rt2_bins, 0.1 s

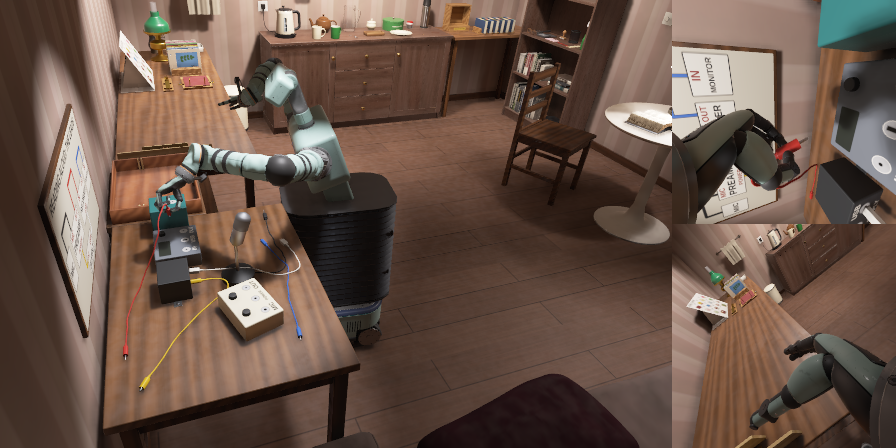R 423 -362 236, 87 -32 -36, -46 -79 -40, 81, tips 13 -10 103, 18 89 104, 3 90 105. L 611 411 177, 6 64 -76, -100 7 -2, 1, tips 15 -29 90, 15 -47 91, 5 -38 52. Base. Camera 380 1756 998, -18 -82 -55, -98 19 4

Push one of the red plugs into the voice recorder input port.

0 128 128 128 128 128 128 0 128 128 128 128 128 128 128 128 128 122 132 122 142 128 126 255 128 128 128 128 128 128 128 128 128 128 128 128
